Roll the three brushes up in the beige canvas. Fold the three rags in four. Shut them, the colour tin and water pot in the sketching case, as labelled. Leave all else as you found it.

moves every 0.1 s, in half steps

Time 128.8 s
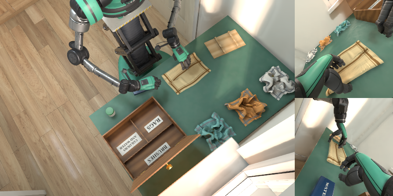C569 R468838392536593511588462528012t515533624i524560625m506560625r490541566l479539559e363795424 L505839425500600500442500581066t515493625i521414626m504410625r488412622l472413609e510801528

L500506500i500502500m500505500r500503500
L500506500t500496500m500499500
L500508500t500499500m500502500
L500508500t500498500i500501500r500501500
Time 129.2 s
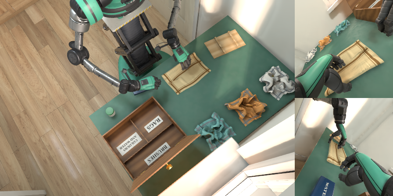C569 R468838392536593511588462528012t515533624i524560625m506560625r490541566l479539559e363795424 L505841425500600500442500581059t515489625i521416626m504415625r488415622l472414609e509801528

L500506500t500494500i500504500m500503500
L500506500t500501500i500501500m500501500
L498506501t500502500
L498506501i500498500
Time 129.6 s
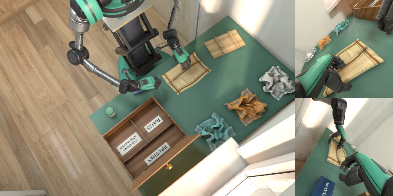C569 R468838392536593511588462528012t515533624i524560625m506560625r490541566l479539559e363795424 L505842425500600500442500581055t515487625i521418626m504417625r488416622l472414609e509801529

L500508500
L500512500
L501512502
L501512502
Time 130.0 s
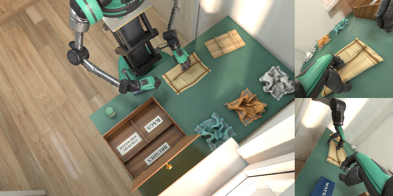C569 R468838392536593511588462528012t515533624i524560625m506560625r490541566l479539559e363795424 L505845425500600500442500581058t515490625i521417626m504417625r488416622l472414609e509801529

L500512500
L500512500
L500508500
hold
